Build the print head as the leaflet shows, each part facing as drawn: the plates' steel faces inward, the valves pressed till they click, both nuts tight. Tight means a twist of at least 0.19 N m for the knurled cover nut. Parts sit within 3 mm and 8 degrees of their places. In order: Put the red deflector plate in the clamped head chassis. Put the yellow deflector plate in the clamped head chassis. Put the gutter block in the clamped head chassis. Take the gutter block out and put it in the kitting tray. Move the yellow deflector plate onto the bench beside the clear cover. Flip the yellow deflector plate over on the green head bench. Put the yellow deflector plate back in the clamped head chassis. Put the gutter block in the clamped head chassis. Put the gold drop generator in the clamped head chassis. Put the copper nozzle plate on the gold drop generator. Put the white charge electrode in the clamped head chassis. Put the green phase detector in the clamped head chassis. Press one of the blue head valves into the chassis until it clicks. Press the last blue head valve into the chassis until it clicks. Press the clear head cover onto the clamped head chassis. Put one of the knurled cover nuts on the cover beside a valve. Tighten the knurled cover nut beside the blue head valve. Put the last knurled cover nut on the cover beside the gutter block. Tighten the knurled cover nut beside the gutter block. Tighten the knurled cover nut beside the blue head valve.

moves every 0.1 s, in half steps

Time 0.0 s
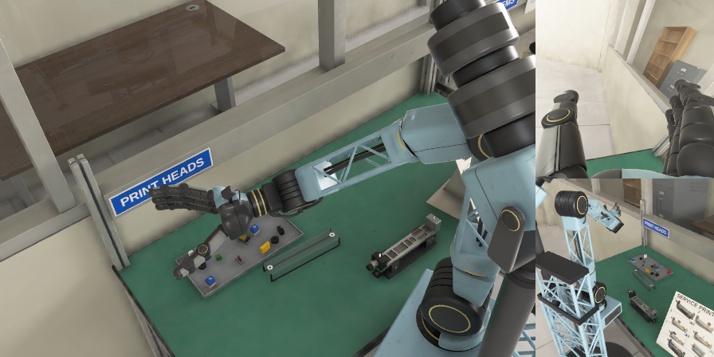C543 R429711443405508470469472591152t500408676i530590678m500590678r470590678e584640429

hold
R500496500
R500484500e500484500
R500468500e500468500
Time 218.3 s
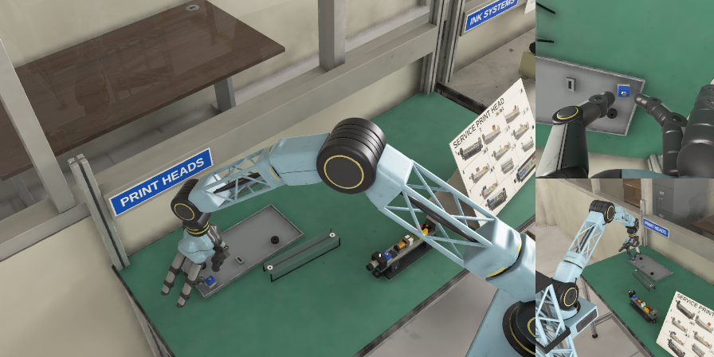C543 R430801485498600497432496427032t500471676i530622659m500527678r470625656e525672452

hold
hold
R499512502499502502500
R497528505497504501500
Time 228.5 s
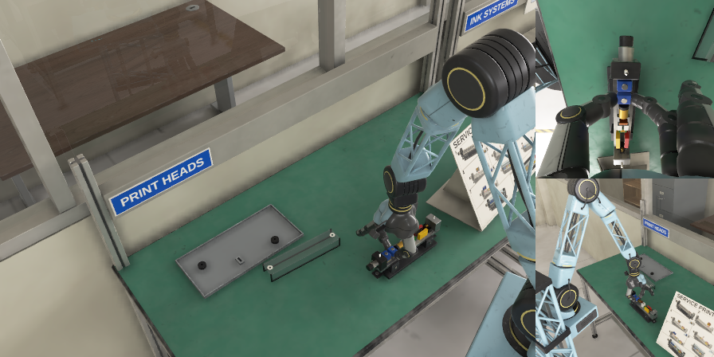C543 R561798495498600505442495581019t500477675i530601675m500519678r470595676e579625443

hold
Rt500500499m500500499
Rt500500499m500501499r500502499
Rt500498499i500504498m500504499r500505497
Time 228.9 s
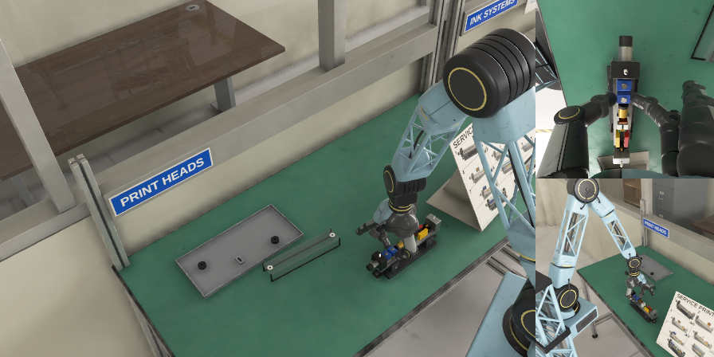C543 R561798495498600505442494581023t500474675i530602674m500521677r470596676e579625443

Rm500504500
Rm500502501r500504498
Ri500506496m500501501r500509496
Rt500500501i500508495m500501501r500514492
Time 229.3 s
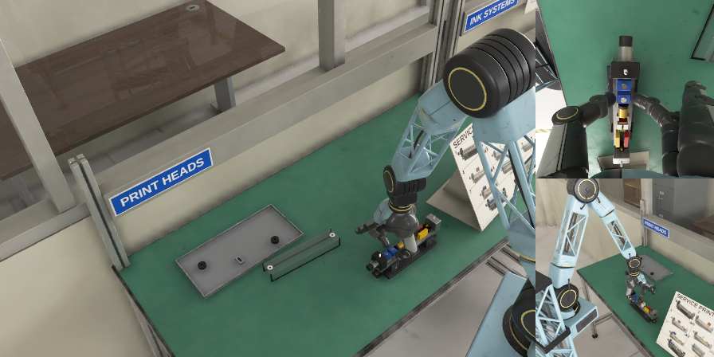C543 R561798495498600505442494581028t500473675i530607671m500524678r470605672e579625443

Rt500500501i500514490r500516489
Ri500509494m500501500r500514490
R500498500i500507494m500501500r500511491
Ri500507494r500507494
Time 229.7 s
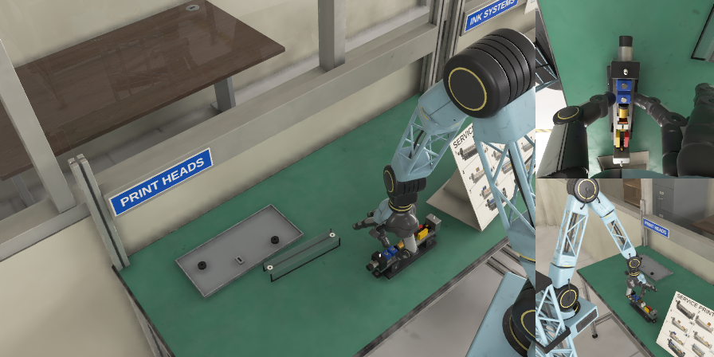C543 R561797495498600505442494581029t500473675i530617663m500525678r470621660e579625443

Ri500508493r500504496
Rt500499500
Rt500496502i500501499m500504501r500500501
Rt500482506i500492507m500519505r500491507
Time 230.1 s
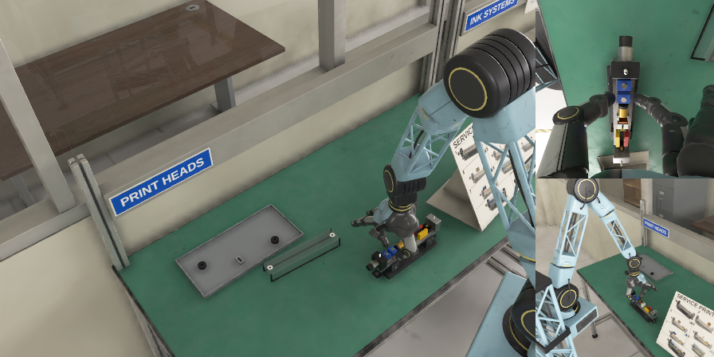C543 R561797495498600505442494581031t500472676i530624658m500526678r470624657e579625443

Rt500458506i500479514m500542505r500479515
Rt500443500i500473517m500548501r500472518
Rt500450495i500476513m500545495r500476514
Rt500470493i500485507m500528494
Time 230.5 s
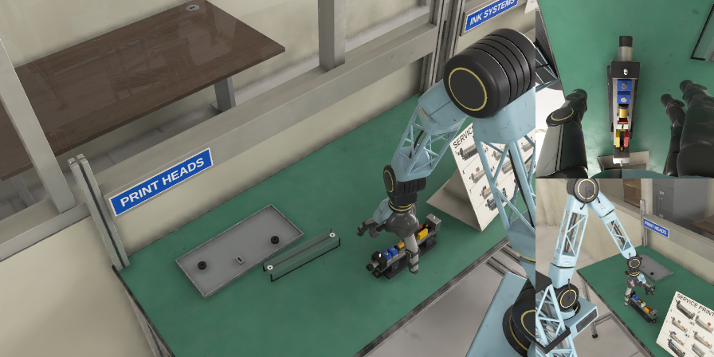C543 R561797495498600505442495581143t500415680i530595676m500582681r470595677e579625443

Rt500486495
hold
Rt500498499
R502490501t500503500i500495501m500497500r500496500
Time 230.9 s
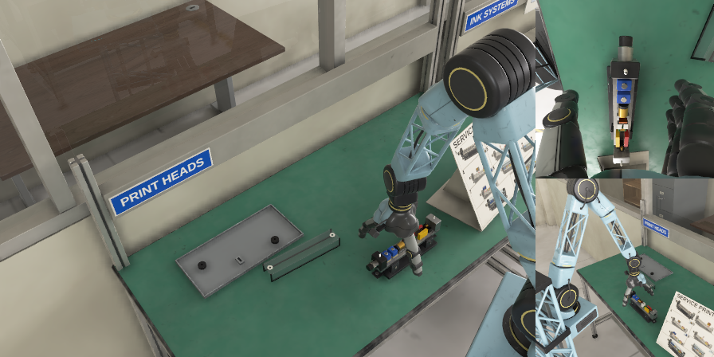C543 R561797495498600505442495581152t500408676i530591678m500590678r470591678e579625443

R502470501t500507500i500492501m500493500r500492500
R491450500t500509499i500490500m500490500r500490499
R470438502504502502500t500510499i500490499m500490499r500490499
R450440505509504505500t500509499i500490499m500490499r500490499
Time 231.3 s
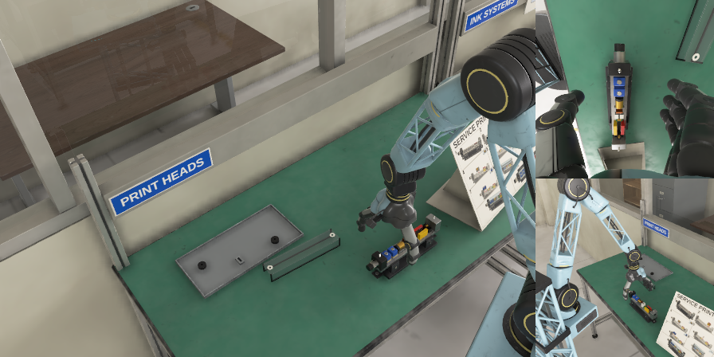C543 R558788496497600506443493582138t500418676i530579678m500579678r470579678e584621435

R436452505513502509500t500508500i500490500m500490500r500490500
R427464504517502516500t500507500i500490500m500490500r500490500
R424470507519502519500t500506499i500489500m500489500r500490500
R422472506517502518500t500507499i500489500m500489500r500489500
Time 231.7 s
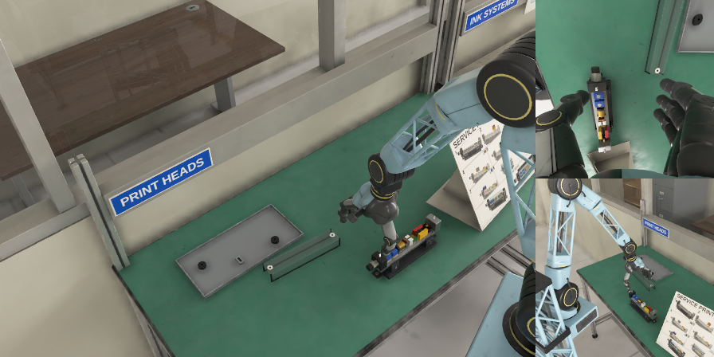C543 R541779497486597519446476581114t500427676i530564678m500564678r470565678e587618427

R419476507512502516500t500508499i500489500m500489500r500489500
R417480508505502512500t500509500i500489500m500489500r500488500
R417482510501502507500t500509500i500488500m500488500r500488500
R417482510496502503500t500510500i500488500m500488500r500488500
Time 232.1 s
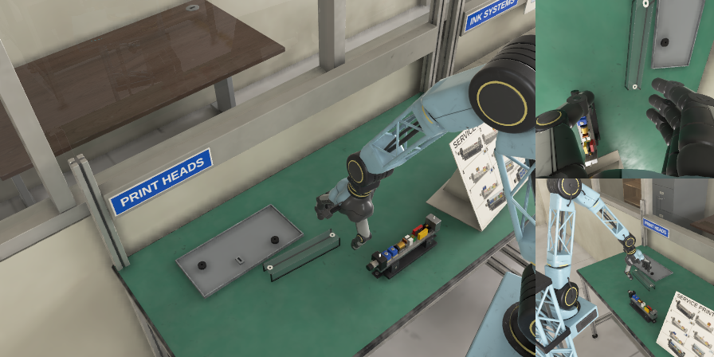C543 R523774499480595522449470581091t500437676i530551678m500551678r470551678e584619425

R416484509491500495500t500510500i500488500m500488500r500489500
R414486513484502487500t500510500i500489500m500489500r500489500e426528506
R414488513479502480500t500510500i500495500m500495500r500495500e410540511
R412492512477502479500t500510500i500496500m500496500r500495500e406548518
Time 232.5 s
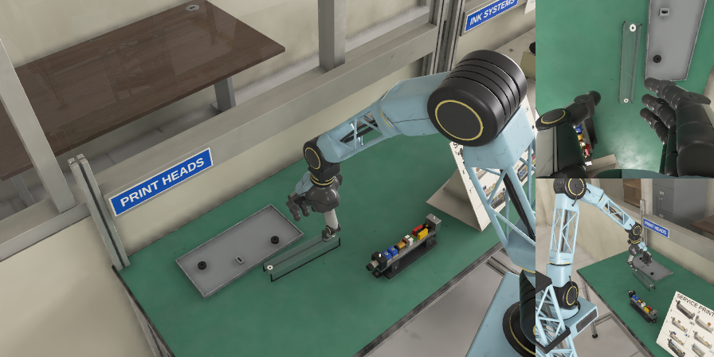C543 R505771501491599510448486584069t500448676i530540678m500540678r470541678e569625426

R412498512481502481500t500511500
R431508511487504486500t500501500i500499500m500499500r500499500
R463522505t500507499i500495499m500495499r500495499
R490522502t500501500i500499500m500499500r500499500
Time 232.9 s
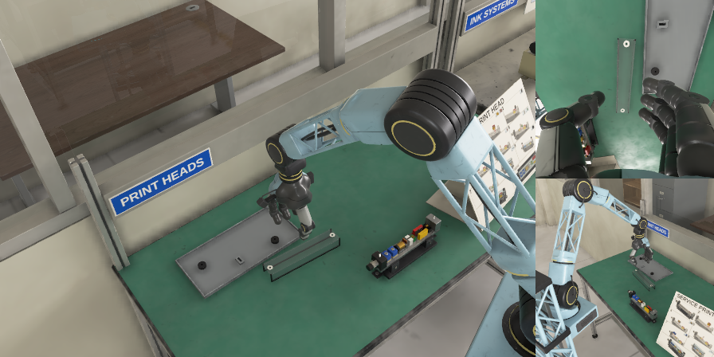C543 R493774503499600502449498586058t500455675i530537678m500537677r470537678e553634430

R499512502t500505500
Ri500500501m500500501r500500501
Rt500510499i500496500m500496500r500496500
Rt500502500i500501500m500501500r500501500
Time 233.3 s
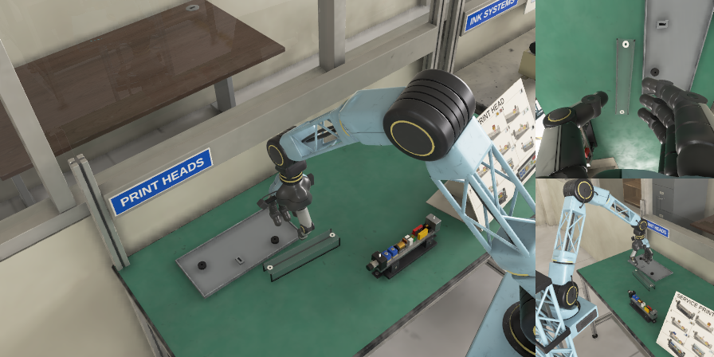C543 R493775503499600503449497586051t500461675i530535678m500535678r470535678e553635431

hold
hold
R500530500
R500562500
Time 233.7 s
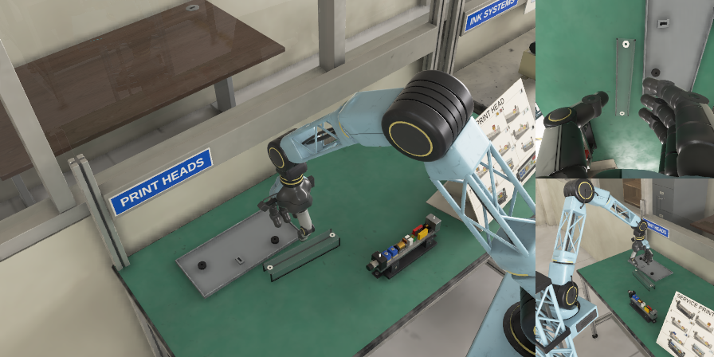C543 R493779503499600503449497586055t500460676i530538678m500538678r470538678e552636432

R499580502
R499576502500502500500
R502572501
R502570501
